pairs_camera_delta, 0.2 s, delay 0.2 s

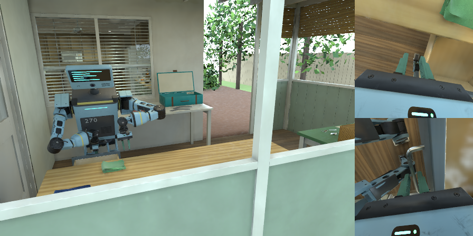R -681 329 1976, 2 96 28, 32 26 -91, 20. L -394 231 1812, 11 97 20, -94 17 -28, 30. Base. Camera 1547, -2 -96 -26

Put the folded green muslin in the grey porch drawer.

R: position x=-2 y=-30 z=-7 rotation rx=+2.7 ry=-0.3 rz=+0.9 | L: position x=+0 y=+0 z=+0 | base forward=+0 left=+0 turn_left=+0.0
